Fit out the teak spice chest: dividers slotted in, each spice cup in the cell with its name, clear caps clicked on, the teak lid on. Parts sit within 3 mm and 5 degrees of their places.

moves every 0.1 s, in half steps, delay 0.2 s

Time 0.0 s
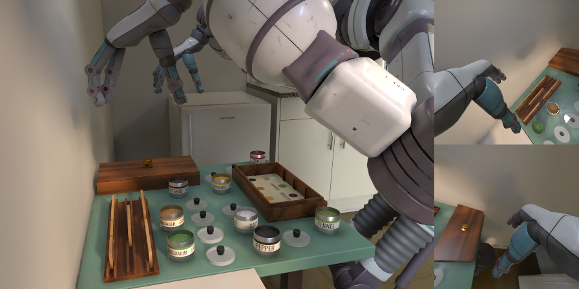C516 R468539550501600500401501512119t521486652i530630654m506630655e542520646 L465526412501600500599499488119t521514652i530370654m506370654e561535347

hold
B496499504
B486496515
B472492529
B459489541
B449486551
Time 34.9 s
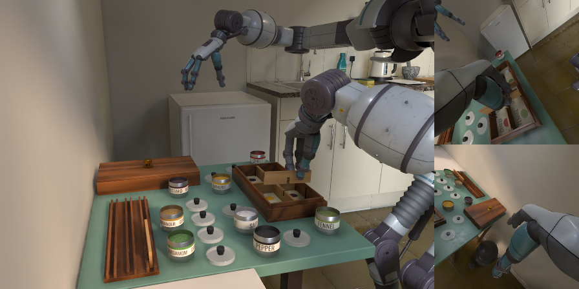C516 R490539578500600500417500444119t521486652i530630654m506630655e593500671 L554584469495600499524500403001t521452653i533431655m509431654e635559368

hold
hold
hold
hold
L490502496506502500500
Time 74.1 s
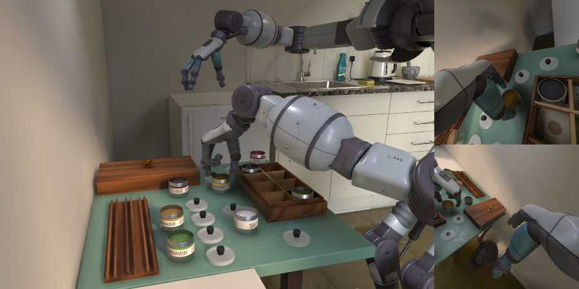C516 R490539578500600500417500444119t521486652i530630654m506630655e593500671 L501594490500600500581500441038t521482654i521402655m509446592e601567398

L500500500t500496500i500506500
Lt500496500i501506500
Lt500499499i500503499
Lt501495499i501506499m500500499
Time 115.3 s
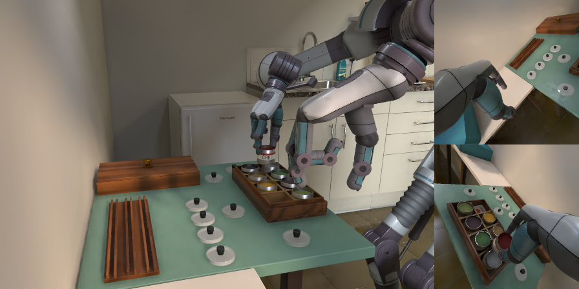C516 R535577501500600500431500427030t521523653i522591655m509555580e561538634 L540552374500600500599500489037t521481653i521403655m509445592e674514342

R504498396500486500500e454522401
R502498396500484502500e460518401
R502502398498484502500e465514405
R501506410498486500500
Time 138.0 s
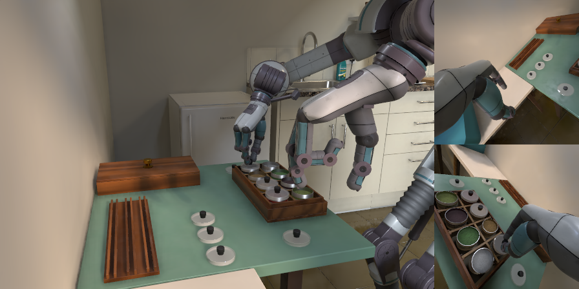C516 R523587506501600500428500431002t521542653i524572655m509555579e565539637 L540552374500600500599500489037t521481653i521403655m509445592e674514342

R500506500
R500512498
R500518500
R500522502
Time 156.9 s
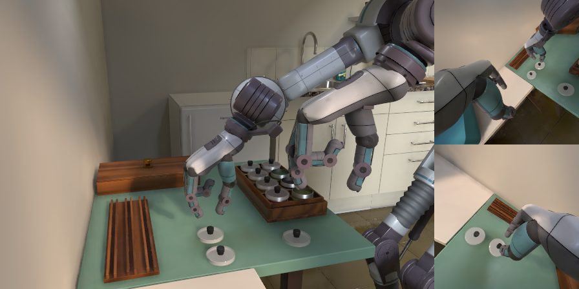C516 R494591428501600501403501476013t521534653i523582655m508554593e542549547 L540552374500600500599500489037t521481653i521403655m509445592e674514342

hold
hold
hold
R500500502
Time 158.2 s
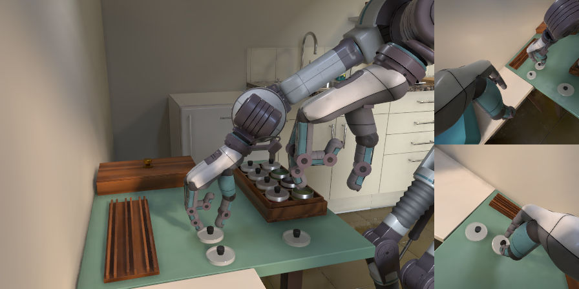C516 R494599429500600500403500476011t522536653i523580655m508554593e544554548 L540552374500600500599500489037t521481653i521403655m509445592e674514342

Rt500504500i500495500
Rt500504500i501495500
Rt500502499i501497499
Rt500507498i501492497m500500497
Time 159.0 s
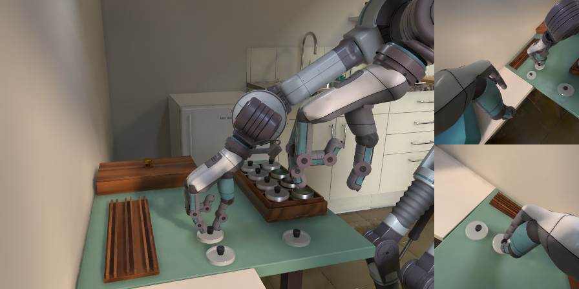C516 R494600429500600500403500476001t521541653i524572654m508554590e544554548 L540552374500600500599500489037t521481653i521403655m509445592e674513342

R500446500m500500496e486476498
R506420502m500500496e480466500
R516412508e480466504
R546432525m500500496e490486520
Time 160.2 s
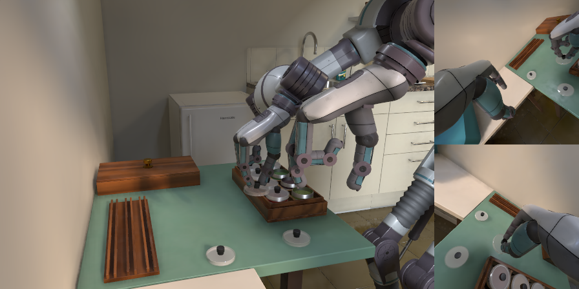C516 R523579444499600499403499476001t521542653i524572655m509555579e544555563 L540551374500600500599500489037t521481653i521403655m509445592e674513342

R591508549e520526522
R577514541e518524520
R563524533e518522516
R536522519502502498500e512514510
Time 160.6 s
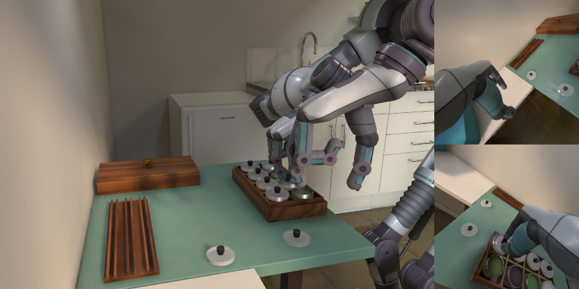C516 R543579455499600499403498476001t521542653i524572655m509555579e547560569 L540551374500600500599500489037t521481653i521403655m509445592e674513342

R514518506
hold
R500502500502500498500
Rt503514496i502488496m500501500
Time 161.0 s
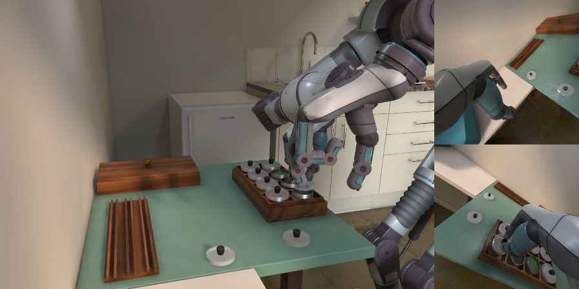C516 R552583459499600499403499477001t521542653i524572655m509555579e550563572 L540551374500600500599500489037t521481653i521403655m509445592e674513342

hold
hold
R500512502
R500522504
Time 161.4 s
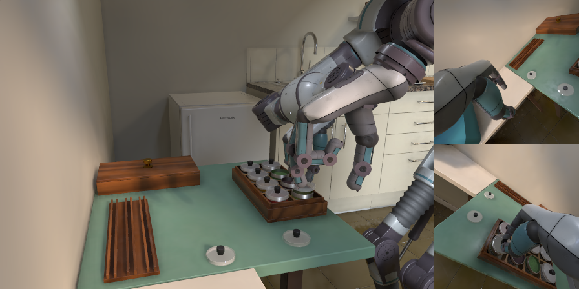C516 R552584459500600500403500477002t521542653i524572655m509556579e550563572 L540552374500600500599500489037t521481653i521403655m509445592e674513342

R504518506
R506506506
R504502504
hold
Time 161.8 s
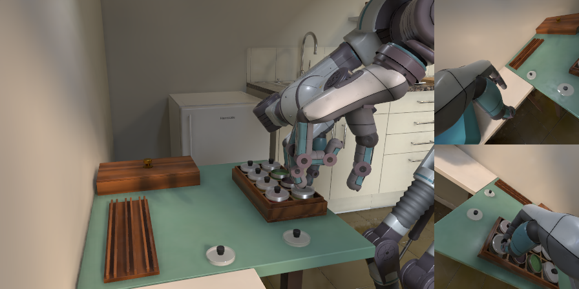C516 R553587460500600500403500477002t521542653i524572655m509556579e551565573 L540552374500600500599500489037t521481653i521403655m509445592e674513342

R500506500
R498512498
R498516500
R500518500
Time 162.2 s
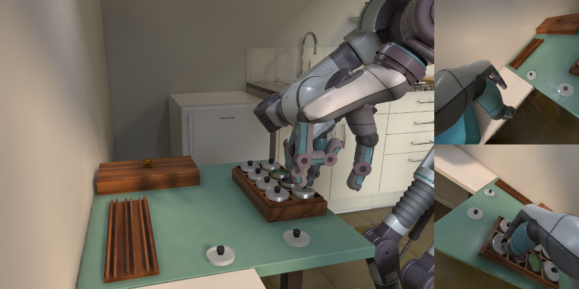C516 R553587461500600500403500476002t522542653i524572655m509556579e552565574 L540552374500600500599500489037t521481653i521403655m509445592e674513342

R500518500
Rt501513496i502487496
R500510502
R500504502t501510497i502490497
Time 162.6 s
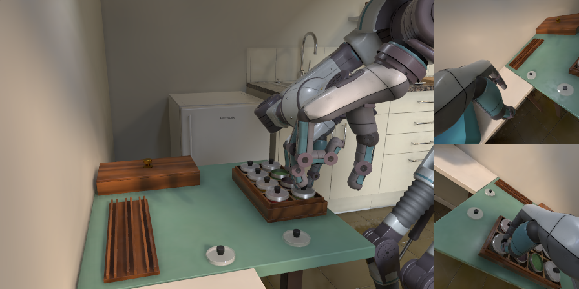C516 R553588460500600500403500477001t521542653i524572655m509556579e552566574 L540551375500600500599500489037t521481653i521403655m509445592e674513342

R500498500t500503499i500497499
R500494500t500499500i500500499
Ri500501500
R500496500
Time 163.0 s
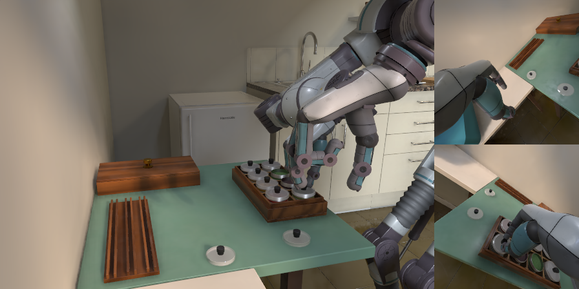C516 R553588460500600500403500477002t521541653i524572655m509556579e552566574 L540552374500600500599500489037t521481653i521403655m509445592e674514342

Rt501499500i500501500
Rt500497500i499502500
Rt501493500i499507500m500499503
Rt500495500m500498505
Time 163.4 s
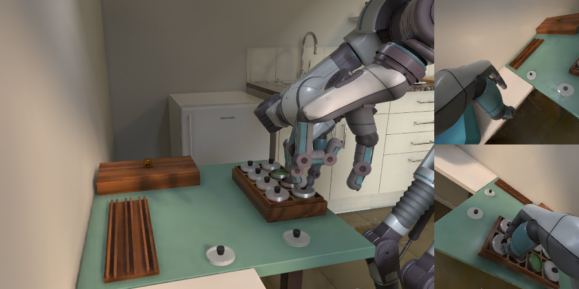C516 R553587461500600500403500477005t521540653i524574655m509556579e552565574 L540551374500600500599500489037t521481653i521403655m509445592e674513342

Rm500499509
R498494498t499500500m500501506
R496472492t500501500m500500504e486486484
R492456476m500500503e481478466
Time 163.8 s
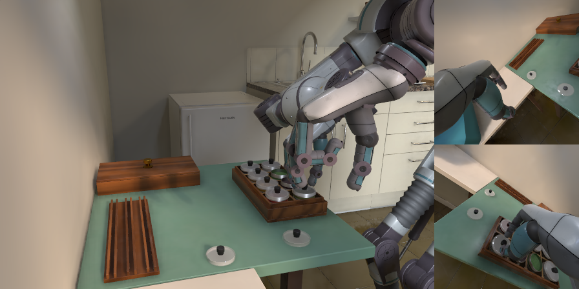C516 R553587460500600500403500477013t521534653i523581655m509554584e552565574 L540551374500600500599500489037t521481653i521403655m509445592e674513342

R483462442m500500503e481480436
R471480410m500500503e485482414
R468494395m500500503e475462410
R466500393e471450416
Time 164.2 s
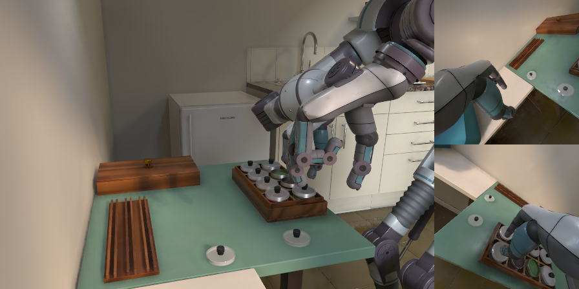C516 R551580454500600500403500477013t521535653i523581655m509554590e549562566 L540551375500600500599500489037t521481653i521403655m509445592e674513342

R466514397e487468422
R471532410e505492434
R481552442e515512466
R490562474e516522496
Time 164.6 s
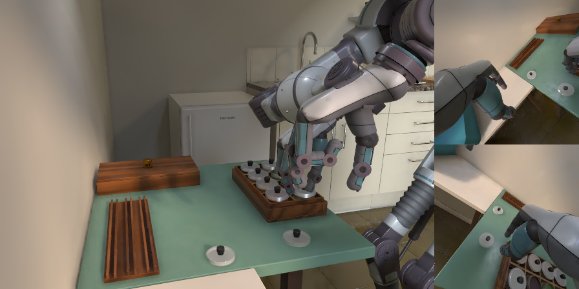C516 R544580432501600501403501477012t521535653i523581655m509554592e545554546 L540552374500600500599500489037t521481653i521403655m509445592e674514342

R498550494e510520510
R500526502
R500510502
hold
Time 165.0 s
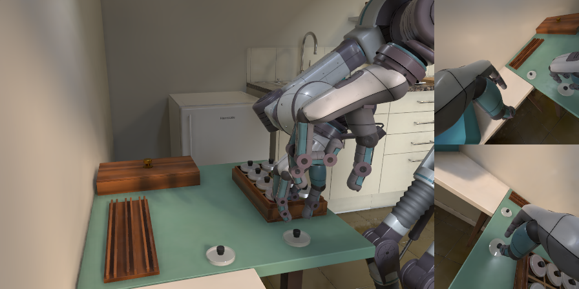C516 R541591423500600501403501476012t521535653i523581655m509554593e547557541 L540552374500600500599500489037t521481653i521403655m509445592e674514342

hold
hold
hold
R500520500
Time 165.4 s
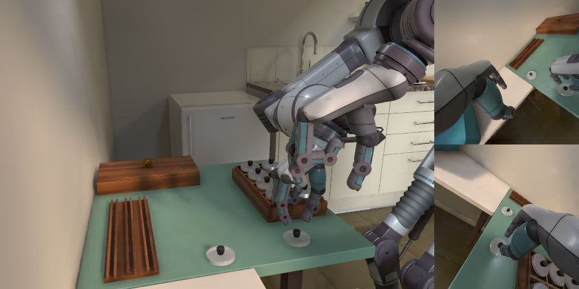C516 R541593423500600500403500477012t521535653i523581655m509554593e548557542 L540552374500600500599500489037t521481653i521403655m509445592e674514342

R500538500t500501500i500498500
R500536500t500504500i500495500
R502522500498500500500t500504500i500494500
R502512500t500504500i501494500
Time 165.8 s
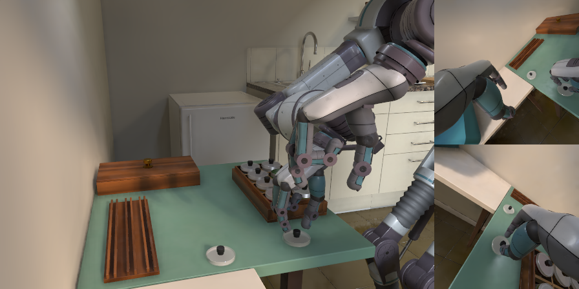C516 R541598424500600501403500477011t521536653i523580655m509554593e549559543 L540552374500600500599500489037t521481653i521403655m509445592e674514342

Rt500504500i501494500
Rt500504500i501494500
Rt499500500i500498500
Rt500505498i501494497m500500499
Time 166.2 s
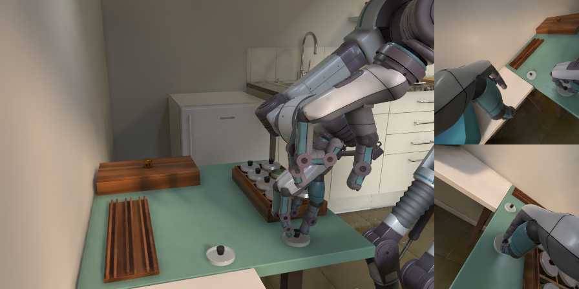C516 R541600423500600500403500476003t522540653i524574656m509554593e550561543 L540551374500600500599500489037t521481653i521403655m509445592e674514342

Rt501510497i502489496m500499496
Rt502514496i502487495
Rm500500496
R500494500i502487496m500500496
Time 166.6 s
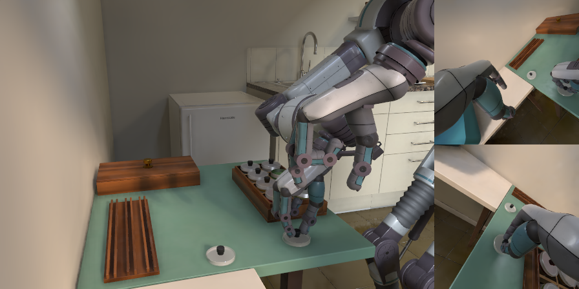C516 R541600423500600500403500477002t521541653i524572655m509554590e550561543 L540552374500600500599500489037t521481653i521403655m509445592e674514342

R500472500m500500496e490484496
R500446500m500500496e484474492
R500420504e480468490
R504410514t502514496m500500496e478468496
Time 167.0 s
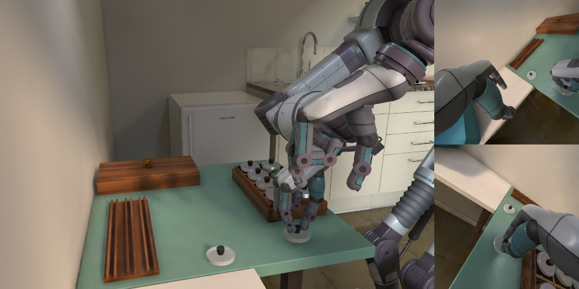C516 R541596423500600499403500477001t521541653i524571655m509554585e549560543 L540551374500600500599500489037t521481653i521403655m509445592e674514342

R507424546e480476526
R511456582e481486564
R512480602m500501498e473472590
R512494608e476472598
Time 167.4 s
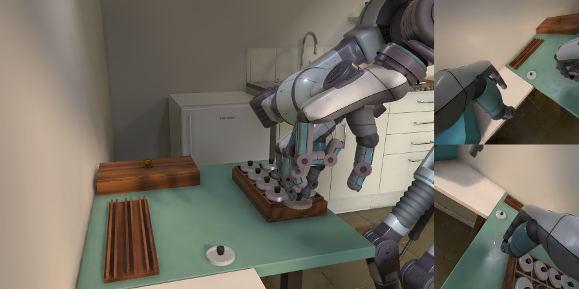C516 R542579430500600499403500476001t521541653i524571655m509554581e545554544 L540552374500600500599500489037t521481653i521403655m509445592e674513342

R514500608e492490600
R516504606e504502600
R514504606e510500602
R514510604e514500602
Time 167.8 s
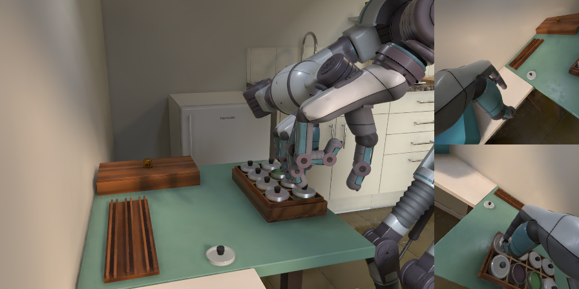C516 R545577453499600499403499476002t521541653i524571655m509555579e541550565 L540552374500600500599500489037t521481653i521403655m509445592e674513342

R513522588e519502590
R509530568
R505528536
R502520512
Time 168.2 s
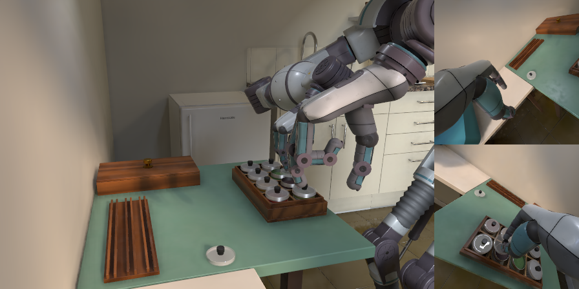C516 R548580473500600499403499476002t521541653i524571655m509555579e544550587 L540551375500600500599500489037t521481653i521403655m509445592e674513342

hold
hold
R500500500
hold
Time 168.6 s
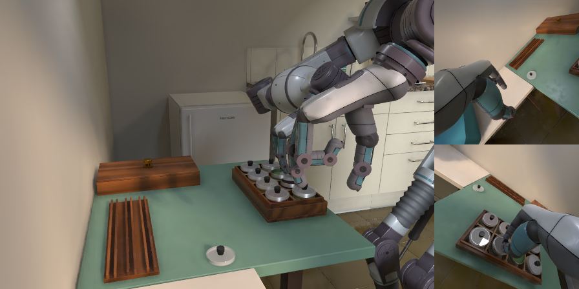C516 R548584476500600499403500476002t521541653i524571655m509555579e546551593 L540552374500600500599500489037t521481653i521403655m509445592e674513342

hold
Rt504513496i502488496m500501499
hold
hold
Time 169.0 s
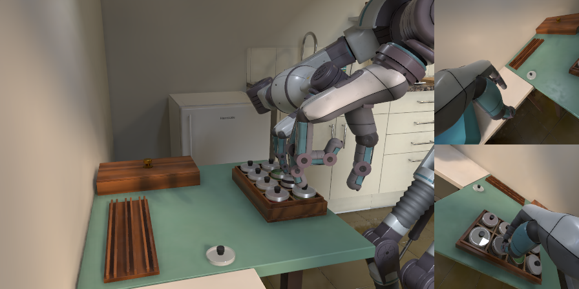C516 R548584477500600500403500477002t521541653i524571655m509555579e546551593 L540551374500600500599500489037t521481653i521403655m509445592e674513342

R500512500
R500522500
R502520502
R504510502
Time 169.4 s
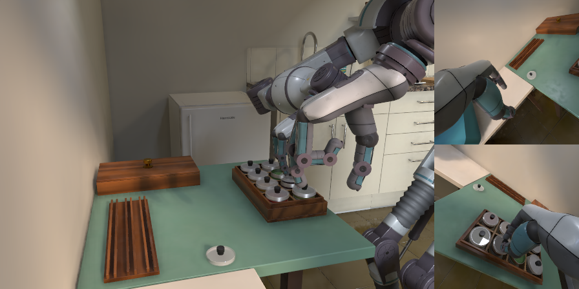C516 R548585476500600500403500476002t523541653i525571655m509556578e546552593 L540552374500600500599500489037t521481653i521403655m509445592e674513342

hold
hold
R500504500
R498510500
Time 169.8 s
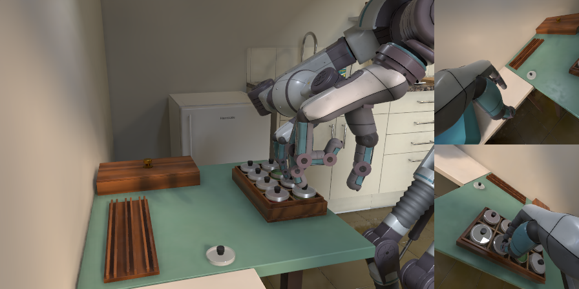C516 R549587477500600500403500477002t523541653i525572655m509556578e548553594 L540552374500600500599500489037t521481653i521403655m509445592e674513342

R498516500
R498522500
R500522500
R500520500t500513496i502487495
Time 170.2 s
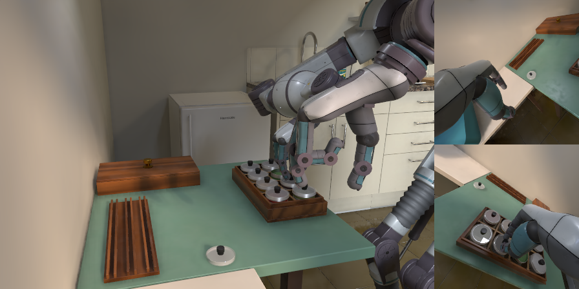C516 R549588477500600499403499477002t523541653i525571655m509556578e548554594 L540551374500600500599500489037t521481653i521403655m509445592e674513342

R500514500e498498502
R500508500t500510498i501490497
R500502500t500503499i500497499
R500498500t501500500i500501500
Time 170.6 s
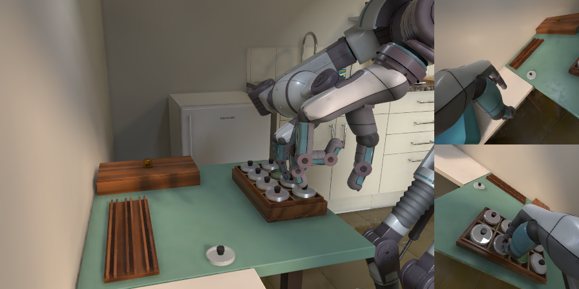C516 R549588477500600499403499477002t522541653i525571654m509556578e548553594 L540552374500600500599500489037t521481653i521403655m509445592e674514342

R500496502t501499500
hold
Rt500499500i500501500
Rt500497500i500503500
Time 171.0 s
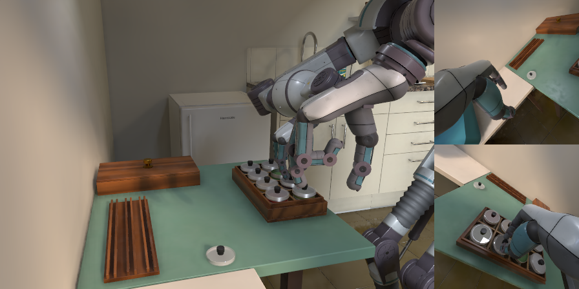C516 R549588477500600500403500477005t522539653i524573655m509556578e547553594 L540552374500600500599500489037t521481653i521403655m509445592e674514342

Rt500494500i499508500m500498503
Rm500499505
Rt499498500m500499510
R498496498t499501500
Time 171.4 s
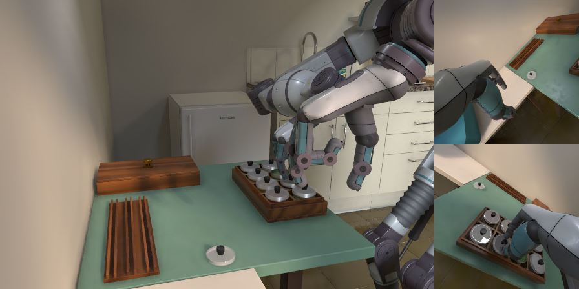C516 R549587477500600500403500477011t522535653i524578655m509555580e547553594 L540551374500600500599500489037t521481653i521403655m509445592e674513342

R494474492m500501505
R486456480m500500503
R467462451m500500503e475480450
R447480425e473480432
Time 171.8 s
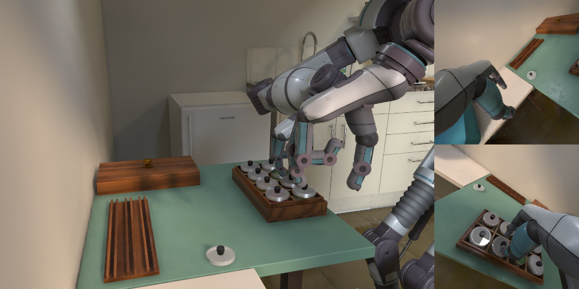C516 R548584476500600499403500476013t521534653i523581655m509555589e547552593 L540551374500600500599500489037t521481653i521403655m509445592e674514342

R437490413m500500502e475484424
R435496411e481488426
R437498413e485488426
R437498413e487486426
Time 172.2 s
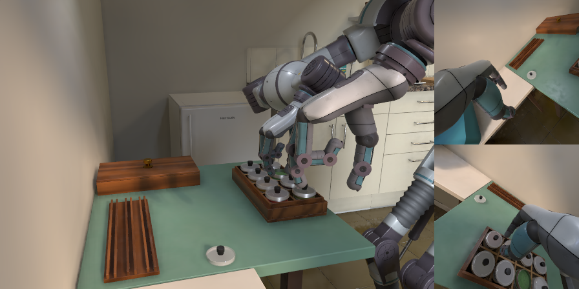C516 R536580460501600500403501477013t521535653i523581655m509554592e541548579 L540552374500600500599500489037t521481653i521403655m509445592e674514342

R437500413e491486426
R435500411e493484426
R435500411e495482424
R437502413e497484424
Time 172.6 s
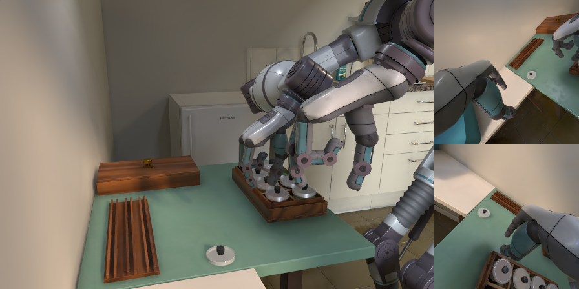C516 R523579441501600501403501477013t521535653i523581655m509554592e538545562 L540551374500600500599500489037t521481653i521403655m509445592e674514342

R435500413e501480422
R437504413e505480420
R439516415e509486422
R447536425e515496430
